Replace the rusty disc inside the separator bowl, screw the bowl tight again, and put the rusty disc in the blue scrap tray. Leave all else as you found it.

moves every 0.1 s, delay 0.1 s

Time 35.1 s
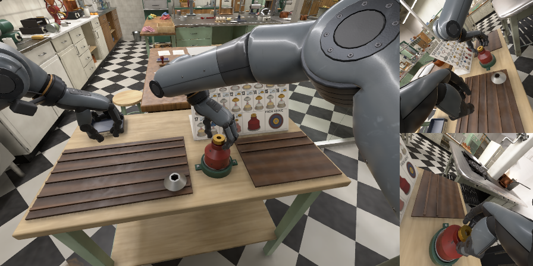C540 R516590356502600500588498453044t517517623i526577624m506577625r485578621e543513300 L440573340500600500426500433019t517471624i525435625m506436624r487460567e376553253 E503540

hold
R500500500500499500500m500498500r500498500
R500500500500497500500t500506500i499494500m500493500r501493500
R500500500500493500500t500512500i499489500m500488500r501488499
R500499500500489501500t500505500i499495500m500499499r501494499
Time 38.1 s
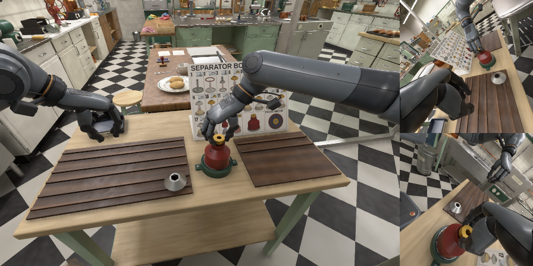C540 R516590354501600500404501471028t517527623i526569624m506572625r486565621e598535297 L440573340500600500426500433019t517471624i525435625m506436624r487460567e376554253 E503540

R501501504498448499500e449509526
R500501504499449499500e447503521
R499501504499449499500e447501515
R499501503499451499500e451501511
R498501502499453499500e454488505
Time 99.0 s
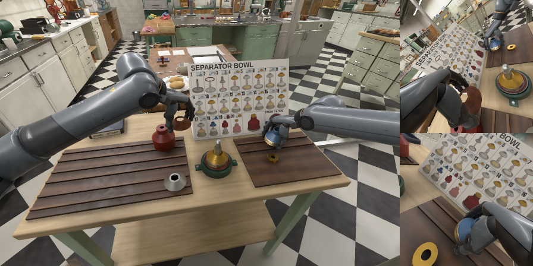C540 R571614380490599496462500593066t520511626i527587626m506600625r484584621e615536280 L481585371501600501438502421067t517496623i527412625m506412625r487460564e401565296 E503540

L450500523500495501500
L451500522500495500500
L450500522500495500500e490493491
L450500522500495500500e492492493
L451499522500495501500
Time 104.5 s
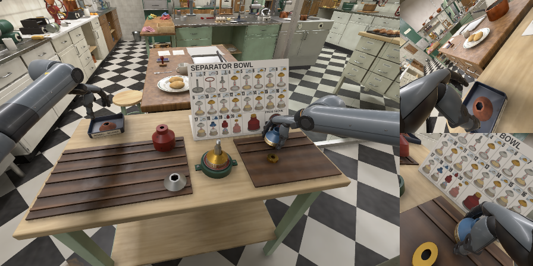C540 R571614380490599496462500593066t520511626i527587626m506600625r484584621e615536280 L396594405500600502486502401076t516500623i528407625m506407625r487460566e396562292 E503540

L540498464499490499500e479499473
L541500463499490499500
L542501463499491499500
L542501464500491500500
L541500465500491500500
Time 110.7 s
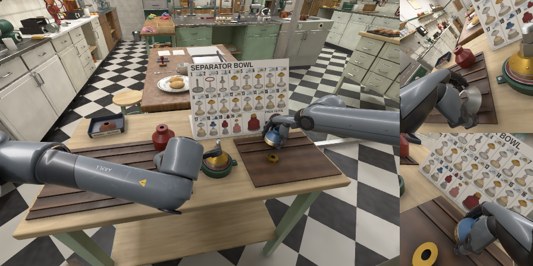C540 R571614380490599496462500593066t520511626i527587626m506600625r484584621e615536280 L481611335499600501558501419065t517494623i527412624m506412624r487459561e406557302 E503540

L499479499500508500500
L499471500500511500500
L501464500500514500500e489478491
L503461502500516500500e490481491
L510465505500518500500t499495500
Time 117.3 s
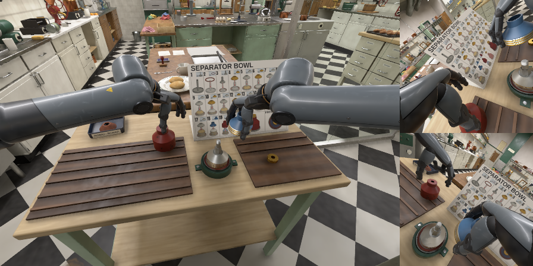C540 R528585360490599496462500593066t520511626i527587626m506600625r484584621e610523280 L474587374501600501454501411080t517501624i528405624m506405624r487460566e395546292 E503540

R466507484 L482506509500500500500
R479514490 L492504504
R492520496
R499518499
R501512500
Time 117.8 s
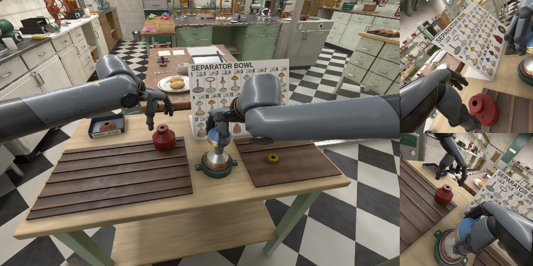C540 R513591354490599496462500593066t520511626i527587626m506600625r484584621e605524287 L465588379501600501454501411080t517501624i528405624m506405624r487460566e393546289 E503540

R500505500
hold
R500499499
hold
hold
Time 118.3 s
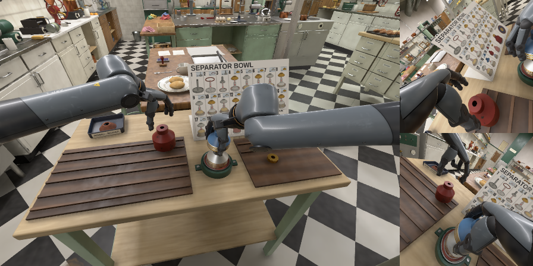C540 R513594354490599496462500593066t520511626i527587626m506600625r484584621e605526288 L465588379501600501454501411080t517501624i528405624m506405624r487460566e393546289 E503540

R500499500
R500501500
R500505500
R500508500
R500510500
R500510499e497502503
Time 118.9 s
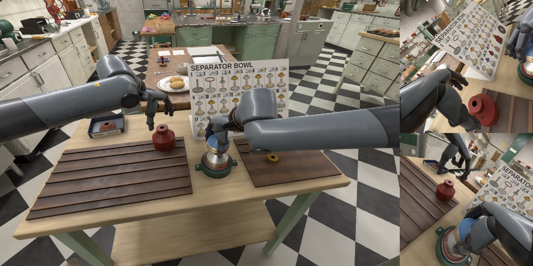C540 R513597354490599496462500593066t520511626i527587626m506600625r484584621e605527288 L465588379501600501454501411080t517501624i528405624m506405624r487460566e393546289 E503540

R500510499
R500506500
hold
hold
R500499499
hold
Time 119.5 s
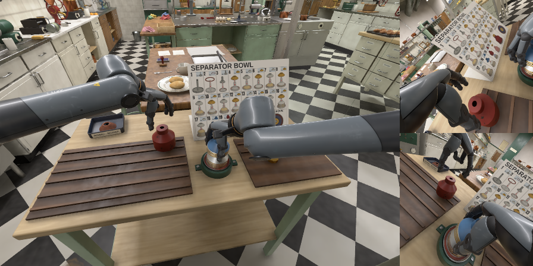C540 R513601354490599496462500593066t520511626i527587626m506600625r484584621e604528289 L465588379501600501454501411080t517501624i528405624m506405624r487460566e393546289 E503540

R500500499 L499503499t500495500i499507500m500506500
R499503499 L499508498t500490500i499512500m500512500
R499505499 L499512498t500489500i499506500
R500506500 L499515498t500496500i499506500m500505500
R500507500 L499515499t500497500m500502500
R500508500 L499513499t500499500
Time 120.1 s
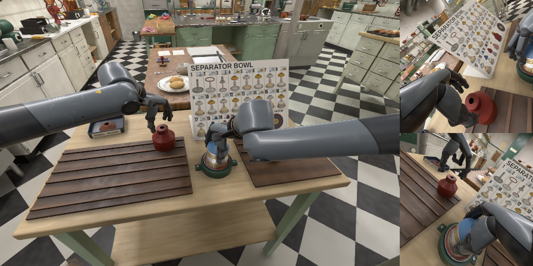C540 R513603353490599496462500593066t520511626i527587626m506600625r484584621e604530290 L464593378501600501454501411060t517492624i527414624m506416624r487460566e392547289 E503540

R500507500 L500511499t500497500i500502500m500502500r500499498
R500506500 L500510500t500501500i500501500m500500501r500500501
R500505500 L500507500t500497500i500502500m500502500r500500499
Lt500499500i500500501m500499500r500500501
Li500499500
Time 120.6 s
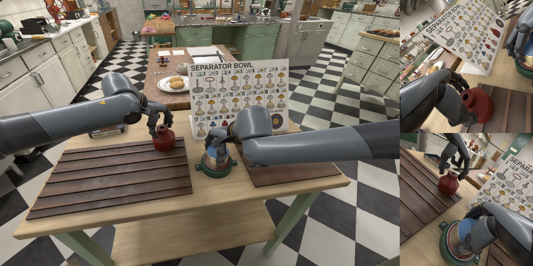C540 R513607354490599496462500593066t520511626i527586626m506600625r484584621e604532291 L464599378501600501454501411056t517490624i527418624m506417625r487460566e392550289 E503540

L500500500i500499500m500499500r500500501
hold
Rt499492499i500504500r500505500
Rt499491499i501505500
Rt499491499i501505500r500505500
R500501499t499492498i501505499r500505500
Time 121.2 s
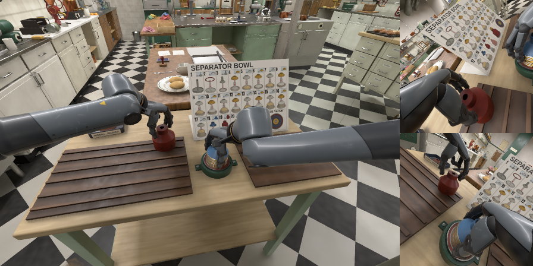C540 R513607354490599496462500593074t520505625i527590627m506600625r484588621e604532291 L464599378501600501454501411056t517489624i527417625m506417625r487460567e392550289 E503540

Rt499494499i500502500
Ri500502499
R500500500i500502500
Ri500502499
Ri500502499
Ri500502499
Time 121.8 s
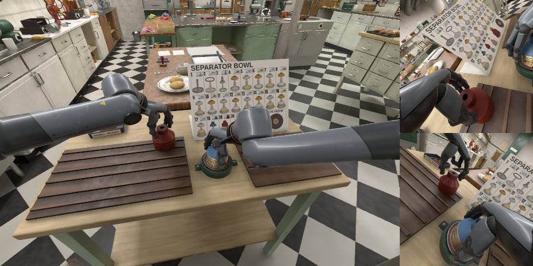C540 R513608353490599496462500593084t519497624i528595626m506600625r483592622e604532291 L464599378501600501454501411056t517489624i527417625m506417625r487460567e392550289 E503540

Ri500501500
hold
Ri500499500
R500496500 Lt500496500i500505500m500505500
R500489500
R500481500500499500500 Lt500496500i500505500m500505500
R500476499500496500500 Lt500496500i500505500m500505500
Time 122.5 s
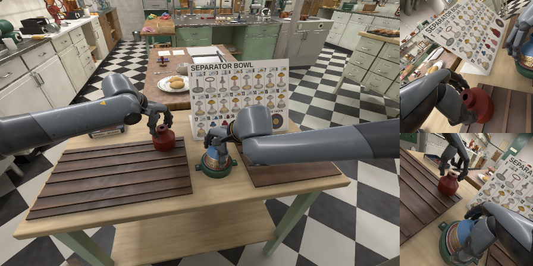C540 R513605354490599496462500593084t519497624i528595625m506600625r483592622e604531290 L464599378501600501454501411050t517487624i527420625m506420625r487460567e392550289 E503540

R501469500500492500500e501480490 Lt500496500i500505500m500505500
R503461501501487499500e502476487 Lt500496500i500500499m500505500
R511465501501484499500 Lt500496500i500499500m500499500
R523477501501483499500 Lt500496500m500499500
R534490503501483499500 Lt500496500
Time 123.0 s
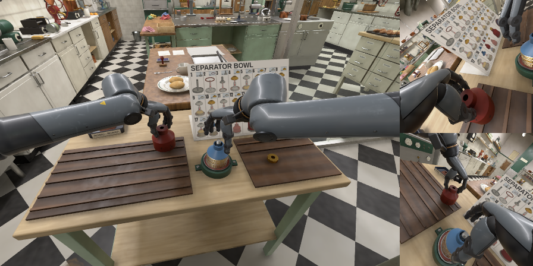C540 R516589354492600496446499584084t519498624i528595625m506600625r483592622e606522284 L464599378501600501454501411041t517481624i526423624m506425625r487460567e392550289 E503540

R543497505502482499500 Lt500495500
R546501505501482499500 Lt500495500
R547500505501483499500 Lt500499500
R546500504501483499500 L500498500t501488497i499507499m500507498r500500499
R545501504501482498500 L500495500t502477493i499512498m500512497r500500497
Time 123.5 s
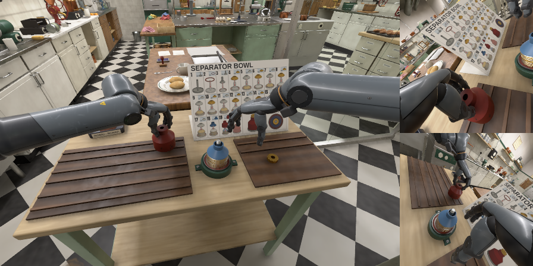C540 R538586357494600497422497562084t519498624i528595625m506600625r483592622e615526275 L464599378501600501454501411038t517477624i526422625m506423625r487460567e392550289 E503540

R541503504501482498500e504506496 L500489500500501500500t503470489i499516497m500516495
R535505503501482499500 L500478500500502500500t503467487i499518496m500517494r500500497
R530510502502482499500 L500465500501503500500t504465485i498520495m500519493r500500497
R529518502502482498500 L501452499501505500500t505463484i498522495m500521493r500500497e502480500
R524527502501484498500 L507448496500506500500r500500497
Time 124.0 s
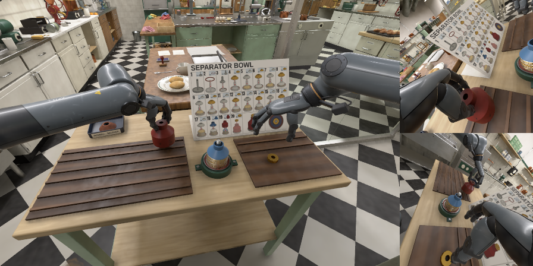C540 R559589359496600498405497532084t519498624i528595625m506600625r483592622e618530273 L464591378501600501451501413033t516474623i526423625m506425624r487460563e392547288 E503540

R515534501501485499500 L517451492500506500500r500500497
R507532500501487499500 L529463486500507500500
R503524500501490499500 L539477480500507500500r500499498
R501514499501494499500e497503505 L546489477500507500500
L548495476500507500500
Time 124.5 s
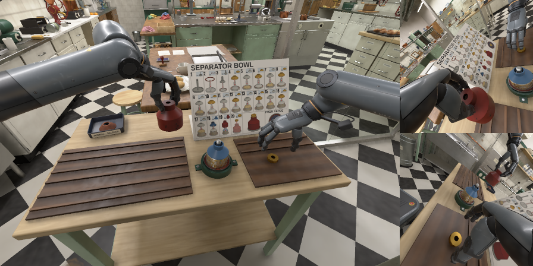C540 R566604360498600500400498506084t519498624i528595625m506600625r483592622e616538279 L476570372501600501441501420033t516474623i526423625m506425625r487459559e396540292 E503540

L548498476500506500500m500520492r500499498
L548498476500505500500e520497516
L548500476500506499500e522497516
L548502476501507499500e523500516
L537512481500506500500
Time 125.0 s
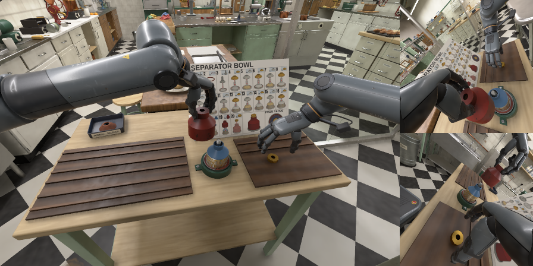C540 R566605360499600500400499505084t519498624i528595625m506600625r483592622e616538279 L503570360501600501432501427033t516474623i526424625m506425625r487458556e407539301 E503540

L519523490500505500500
L506529496500504499500
L500523499
L499513499
hold
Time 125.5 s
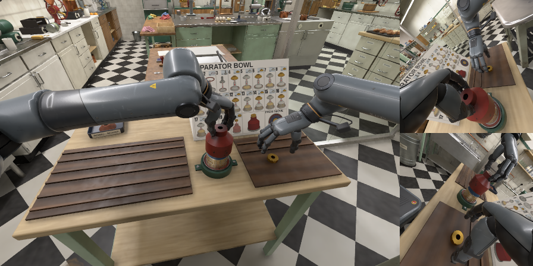C540 R566605360499600500400499505084t519498624i528595625m506600625r483592622e616538279 L514582355501600501426501433033t516474623i526424625m506425625r487458556e412545305 E503540

hold
L500498499
L499498500
hold
hold
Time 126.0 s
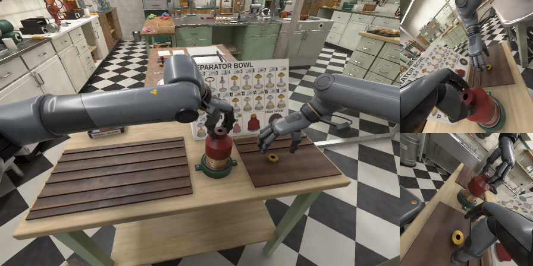C540 R566605360499600500400499505084t519498624i528595625m506600625r483592622e616538279 L514583355501600501426501433033t516474623i526424625m506425624r487458556e411546305 E503540

L500497499
hold
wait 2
R499505499t498504500i500495500m500495500r500496499 L499502500
R499511499t498510500i499490500m500489500r501490499 L499506501
R500515499t499510500i499489500m500489500r501489500 L499510501
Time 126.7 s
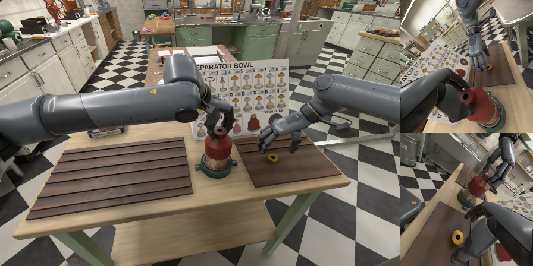C540 R566606360499600500400499505082t518498624i528594625m506599625r483591621e616538280 L513583355501600501426501433033t516474623i526424625m506425624r487458556e411546305 E503540

R500515500t500509500i499489500m500488500r500495500 L500512500
R500513499t500508500i500496500m500489500r500497500 L500513499
R500511499t500502500i500496500m500495500 L500512499
R500510499t500501500m500496500 L500511499
R500509499t500502500 L500510499
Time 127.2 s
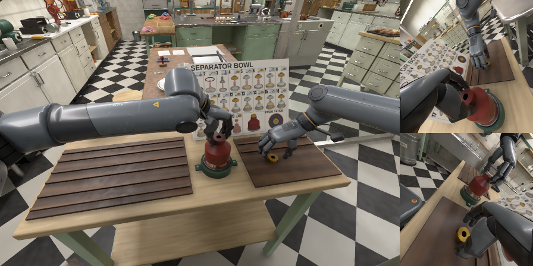C540 R566614360499600500400499505054t517511624i527581625m506582625r484581621e616541281 L513591356501600501426501433033t516474623i526424625m506425624r487458556e411549305 E503540

L500508499e499501500
R500501500t500499500 L499506499e498500500
Rt500505499i500496499m500497499 L499502499
Rt500501500i500500499m500499500
Rt500505499i500498499m500498499 L500500500
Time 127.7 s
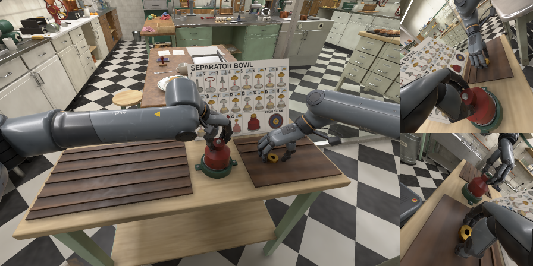C540 R566617360499600500400499505051t517512624i526579625m506580625r484581621e615543281 L513595356501600501426502433033t517474623i526424625m506425624r487458556e410551305 E503540

Rt500499500i500502500m500501500
Rt500502500i500498501m500497500r500497500 L500501500t505471490i499516497m500515495r500499500
Rt500507500i499492501m500492501r501492500 Lt501490498i500505500m500505499r500499500
Rt500512500i499488500m500488500r501488500 Lt500501500i500499500m500499500r500501500
Rt500511500i499489500m500489500r501488500 Li500499500r500501500
Rt500503500m500500499r500495500 Lt500501500i500498500m500498500
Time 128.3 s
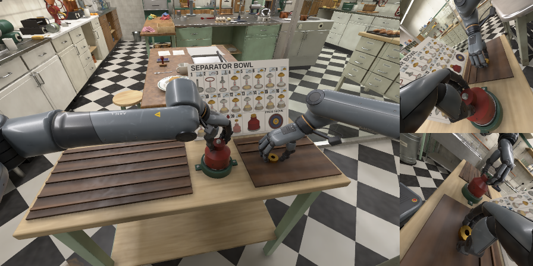C540 R566616360499600500400499505035t517521624i526572625m506573625r485574621e615543281 L513595356502600501426502433035t517476624i526423625m506425624r486457556e411551305 E503540

Rt500506498i500496499m500497499r500495500 Lt500501500i500498500m500498500
Rt502523493i499488496m500493497 Lt500507500i501495500m500494500r500500502
R500500500t504537486i498480493m500488496 Lt500516500i501490500m500489500r500501505
Rt505540484i498478492m500487496 Lt500513500i501492500m500492500r500502506
Rt505539483i498476491m500485495r500498500 Li500497500m500497500r500502506
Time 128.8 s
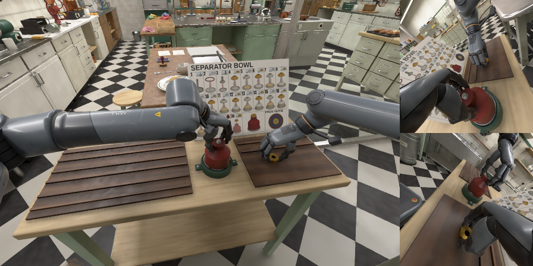C540 R566616360499600500400499505029t516524623i525568625m506571625r486565621e615543281 L513595356501600501426501433049t517483624i527417625m506418625r487459558e411551305 E503540

Rm500484495r500498500 Lt500502500i500502500m500502500r500500505
Li500504500r500500504
Rt507537484 L500499500
Rt507536485i498477492 L500493500
Rt506534487i498479493m500484495 L499484500
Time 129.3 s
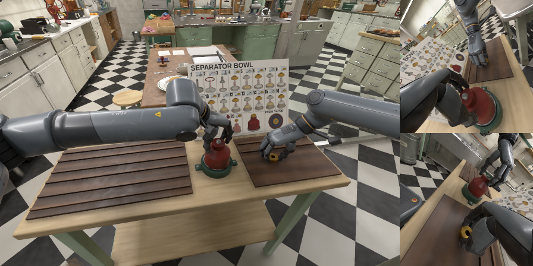C540 R566616360499600500400499505028t515526623i525568625m506572625r486563621e615542281 L513595356501600501426501433059t517491624i527416625m506416625r487460566e411551305 E503540

R500495499500499500500t506532488i498480493m500485495 L495472499
R500488499500497500500t505530489i498481494m500486495 L489465498
R499477500500493500500t505528490e497492502 L474474495
R499467500500489500500t505528491i499482495m500487496e494488506 L458487493
R498458500500485500500t504527491 L450495493
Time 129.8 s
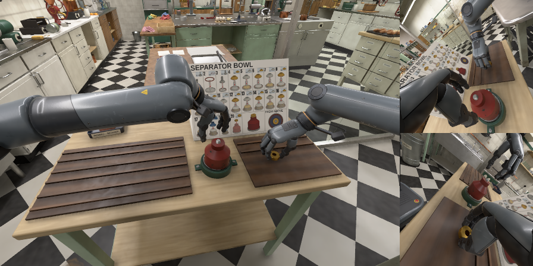C540 R566611359499600500400499499028t517525623i525568625m506571625r486563621e614541281 L507582355501600501426502433058t517491624i527416625m506416625r487460566e406545302 E503540

R497453500500482500500 L449498493
R493456499499482499500m500488496 L450499492e470487463
R488460499499482500500 L450498492
R480470498500481500500 L450498492
R472480498500481500500e481494517 L450499493
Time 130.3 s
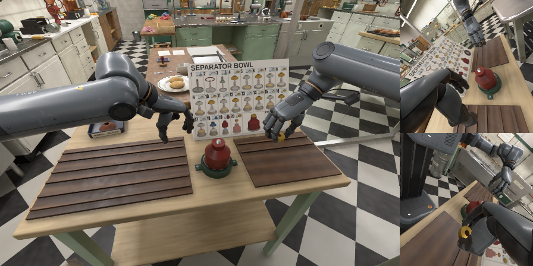C540 R563588359498600500405499468028t517525623i525568625m506571625r486563621e609535287 L480580350502600501426502433058t517491624i527416625m506416625r487460566e388539282 E503540

R464489498500482499500t504529490e478495519 L450499493
R458495497500482499500e475498522 L450499493
R454499496499482500500e473501520 L453499493
R452499497500482500500e469500521 L458498494
R451500496500482500500 L468499495
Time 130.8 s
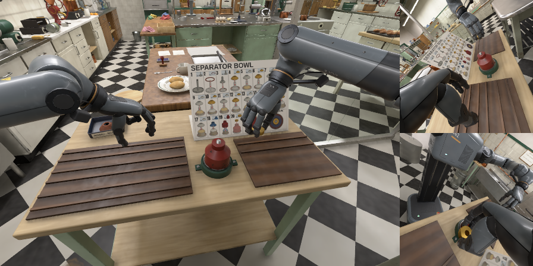C540 R543583358499600499422499437028t517525623i525568625m506571625r486563621e597534297 L454580346502600502426502433058t517491624i527416625m506416625r487460566e380532259 E503540

R453499496500482500500 L479499497
R457500497500482500500 L489500499
R465502498500484500500
R477506498500488501500e476503509
R488510499501493501500e487501505
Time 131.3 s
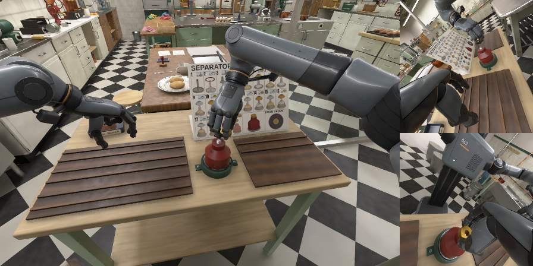C540 R519583355500600499448499415028t517525623i525568625m506571625r486563621e578536307 L443579344502600501426502433058t517491624i527416625m506416625r487460566e380528251 E503540

R496507499
hold
hold
R500500500
hold
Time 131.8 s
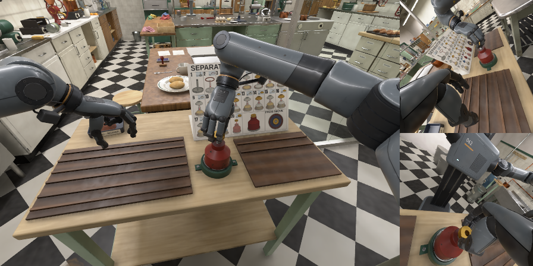C540 R516586355499600499453499412028t517525623i525568625m506571625r486563621e574536308 L443579344501600501426502433058t517491624i527416625m506416625r487460566e380528251 E503540

hold
L501500499
R500500500
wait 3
R501499499 L500500500
R502500498
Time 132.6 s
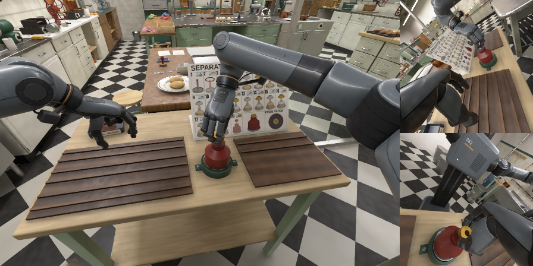C540 R516586355499600499453499412028t517525623i525568625m506571625r486563621e574537308 L444579344501600501426502433058t517491624i527416625m506416625r487460566e380528251 E503540

R501502498
R500505499
R500506500
R500506500
hold
